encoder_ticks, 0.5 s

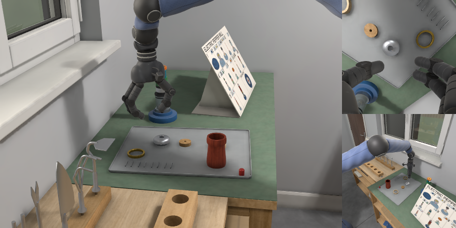R joints -3 120 -23 84 -67 31 86, 487 -943 117, -2 -1 -100, 100 -2 -2, 57, tips 0 -40 166, 15 39 166, -15 39 167. Torso joints 505. Base. Camera 1051 274 647, -43 -82 -37, -88 48 -3
2012,3410,1781,3004,1281,2400,3026,57,0,-40,166,15,39,166,-15,39,167,505,0,0,2048

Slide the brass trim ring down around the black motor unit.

1880,3379,1914,3011,1323,2368,3111,56,0,-40,166,15,38,166,-15,39,167,504,0,0,2047
